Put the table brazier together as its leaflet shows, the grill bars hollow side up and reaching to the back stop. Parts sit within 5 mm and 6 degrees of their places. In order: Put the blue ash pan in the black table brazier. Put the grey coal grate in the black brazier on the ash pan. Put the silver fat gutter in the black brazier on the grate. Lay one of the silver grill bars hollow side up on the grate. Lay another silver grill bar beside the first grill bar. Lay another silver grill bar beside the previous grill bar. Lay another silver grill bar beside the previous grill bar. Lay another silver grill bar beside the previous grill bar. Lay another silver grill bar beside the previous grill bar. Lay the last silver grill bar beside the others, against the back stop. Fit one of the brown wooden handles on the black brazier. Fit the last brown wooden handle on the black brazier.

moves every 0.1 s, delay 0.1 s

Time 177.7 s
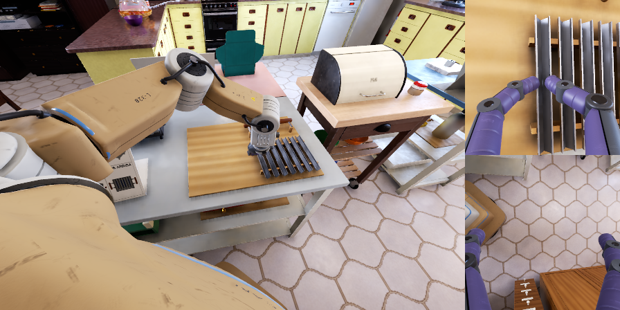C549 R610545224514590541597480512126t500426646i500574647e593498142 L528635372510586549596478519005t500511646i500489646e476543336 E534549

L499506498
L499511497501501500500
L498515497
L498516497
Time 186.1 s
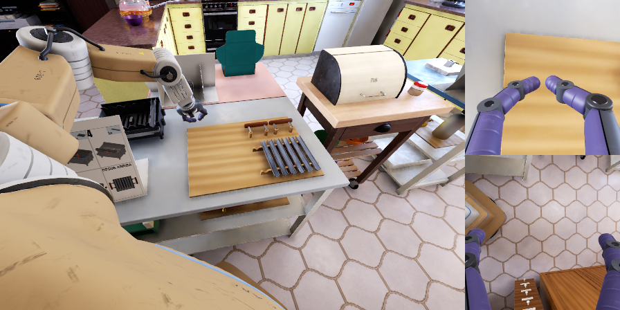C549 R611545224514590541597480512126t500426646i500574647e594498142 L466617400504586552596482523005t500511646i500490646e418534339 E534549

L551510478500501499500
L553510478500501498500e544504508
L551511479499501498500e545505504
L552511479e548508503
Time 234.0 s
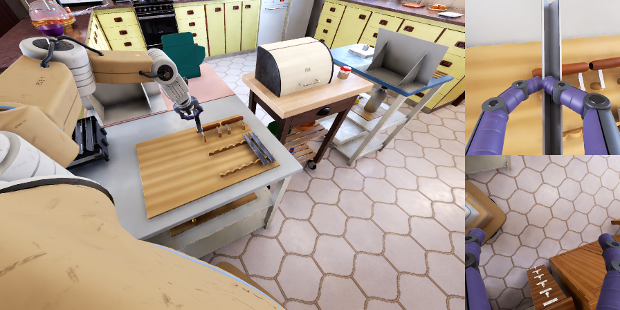C549 R611545224514590541597480512126t500426646i500574647e594498141 L456617409503585553593478530000t500507644i500495645e417538338 E534549

L451491521502503500500e482497491
L449491522501503500500
L453492521501503500500
L458494518501502501500
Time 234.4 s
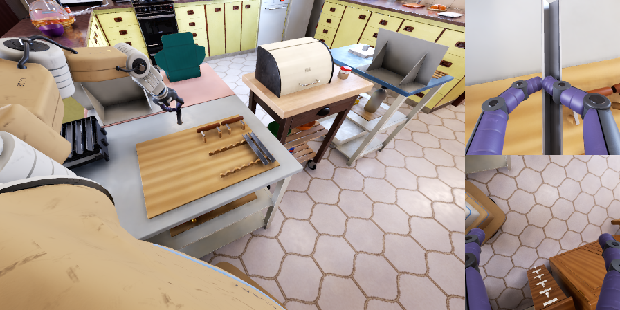C549 R611545224514590541597480512126t500426646i500574647e595498141 L436614418506584553594477526000t500507644i500495645e408537334 E534549

L465495514501502501500
L476496509
L486496505
L495497502501500500500
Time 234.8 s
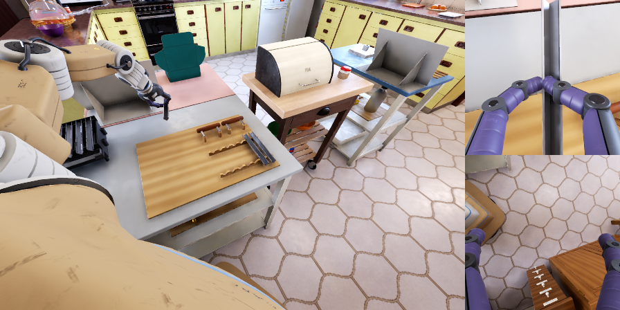C549 R611545224514590541597480512126t500426646i500574647e595498141 L423613424507584554595478523000t500507644i500495645e408538334 E534549

L499497499
hold
hold
B498501501
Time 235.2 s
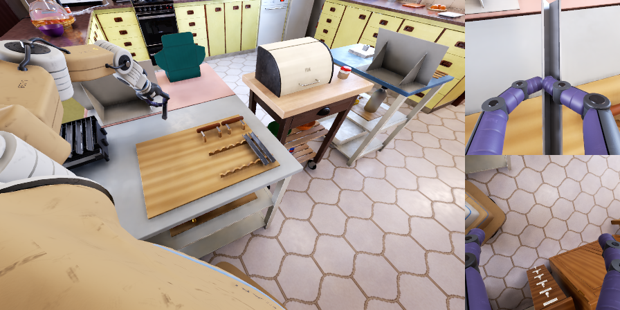C549 R611545224514590541597480512126t500426646i500574647e595498141 L422613424507584554595478523000t500507644i500495645e408538334 E534549

B492506506
B483512513
L497498498 B473518519
B464524525
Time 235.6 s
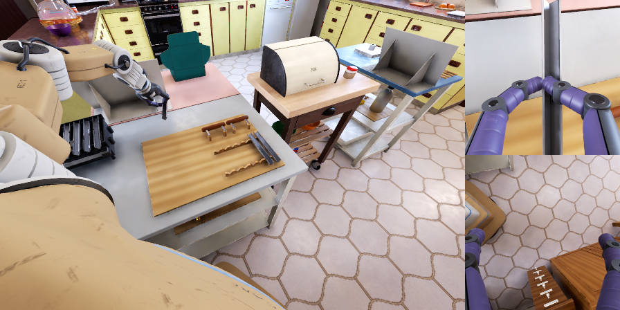C549 R610545224514590541597480512126t500426646i500574647e594498140 L421613424506584554595478523000t500507644i500495645e408538334 E534549

B457529530
B452532534
B450532536
B448533537
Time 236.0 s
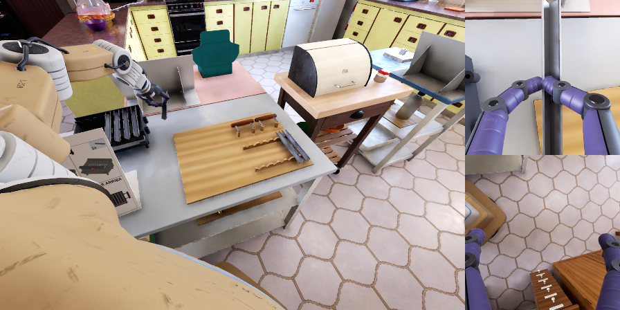C549 R610545224514590541597479512126t500426646i500574647e596498141 L422613424507584554595477523000t500507644i500495645e412538336 E534549

B450533535
B453531533
B459527529
B467522524
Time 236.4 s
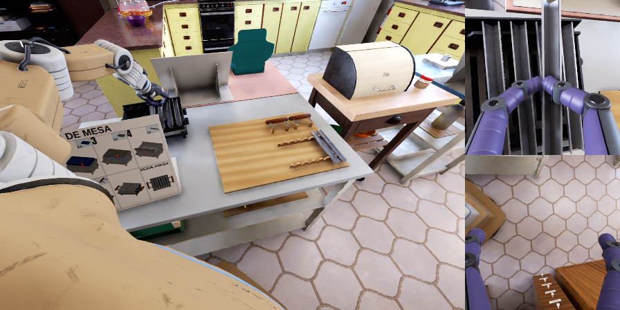C549 R611545224514590541597479512126t500426646i500574647e597498141 L422613424507584554595477523000t500507644i500495645e412538336 E534549

B476517518
B485511511
hold
hold
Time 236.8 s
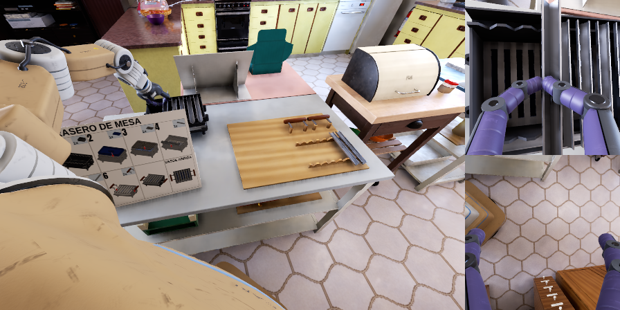C549 R611545224514590541597479512126t500426646i500574647e596498142 L423613425507584554595477523000t500507644i500495645e409538334 E534549

hold
hold
hold
Lt500476485i500534477
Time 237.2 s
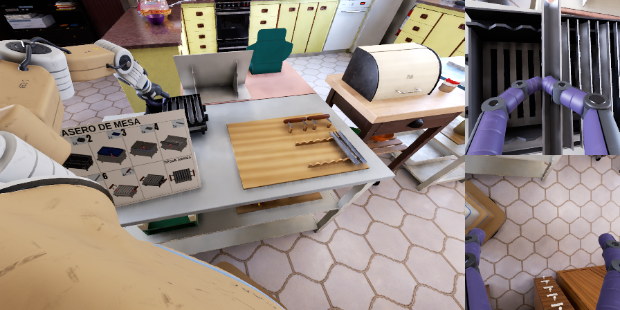C549 R611545224514590541597480512126t500426646i500574647e594498141 L422613424507584554595478523000t500507644i500495645e408538334 E534549

hold
hold
hold
hold
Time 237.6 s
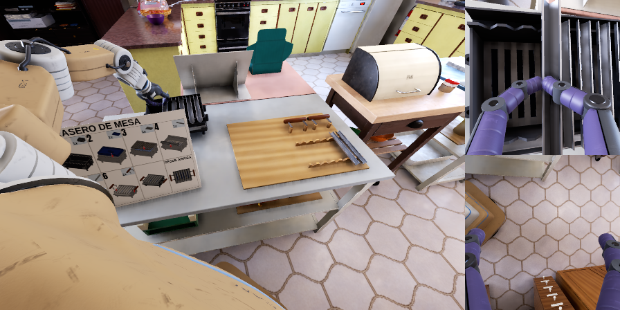C549 R611545224514590541597480512126t500426646i500574647e594498141 L422613424507584554595478523000t500507644i500495645e408538334 E534549

L500502495500499502500
L500506493499498504500
L500513494499497505500
L499518498500498504500
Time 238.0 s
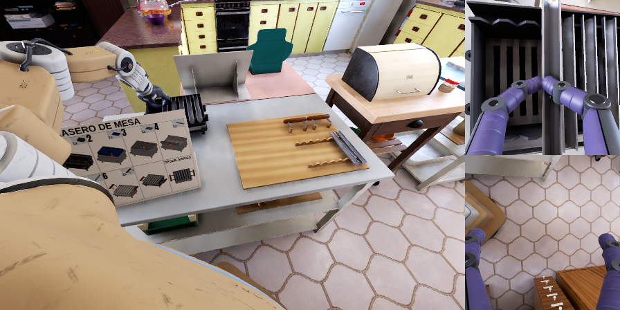C549 R611545224514590541597479512126t500426646i500574647e595498141 L422615423503584554595481525000t500507644i500495645e408538334 E534549

L499518500500499503500
L498514501t500482489i500527484
L500506501t500494497i500510496
L500501499t500501500i500499500
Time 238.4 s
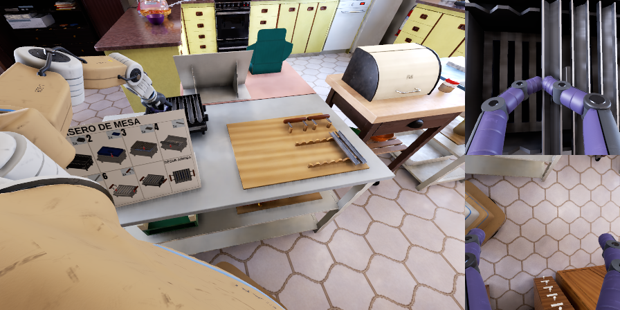C549 R611545224514590541597480512126t500426646i500574647e594498141 L421623424499585553595484526000t500507644i500494645e411542336 E534549

Lt500501500
L500499499
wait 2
L499498498t500504500i500498499
L497497498i500497499
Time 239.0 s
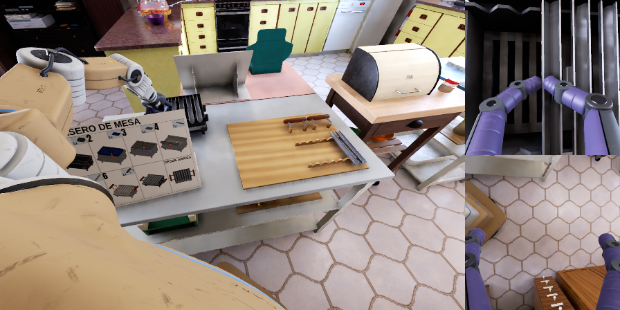C549 R611545224514590541597480512126t500426646i500574647e594498142 L421623424499584554595484526000t500509644i500492646e412542336 E534549

L498490498t500504500
L499482499t500503500i500499500
L500474499t500501500i500498501
L503470499t500500502i500499502
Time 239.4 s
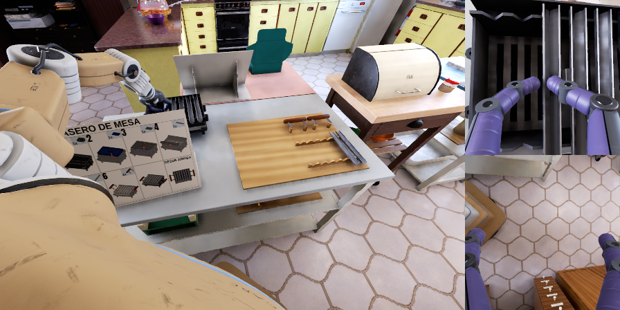C549 R611545224514590541597480512126t500426646i500574647e594498141 L420619424499584554595484526007t500514644i500490645e410540335 E534549

L516472500500499499500
L531481502499498499500t500498502
L545491502499497499500t500499499i500505498
L552498499499497499500t500494497i500511495
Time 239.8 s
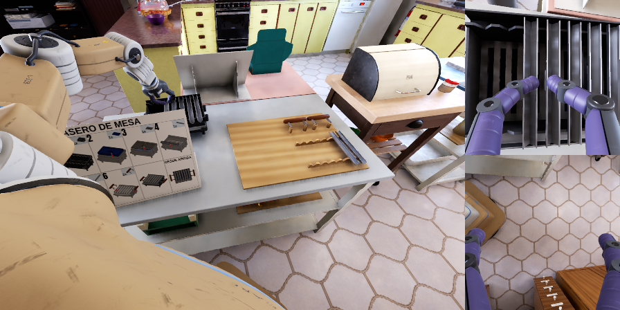C549 R611545224514590541597479512126t500426646i500574647e595498142 L432610425499585553594483529006t500512646i500489646e415536338 E534549

L555501494500497499500t500499500i500499500
L555502490500497498500i500496502
L554502485500497498500
L551501483499497499500
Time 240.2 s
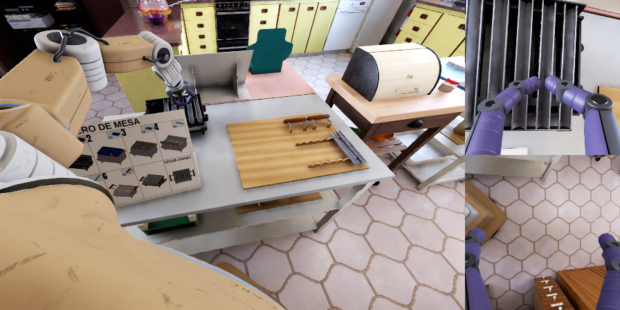C549 R611545224514590541597480512126t500426646i500574647e594498141 L451611422499585553593481532004t500511646i500490646e423536340 E534549

L550501479499497499500
L551502476
L549504474500498499500
Re501499502 L546507473500498498500e530501503
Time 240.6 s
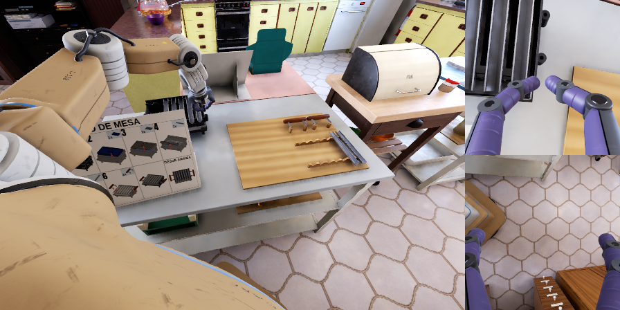C549 R611545224514590541597480512126t500426646i500574647e594498141 L472612414498585552591480536005t500511646i500489647e434536343 E534549

L543514472499498498500
L539521472499498499500
L538525471499498499500
L539525469500498499500
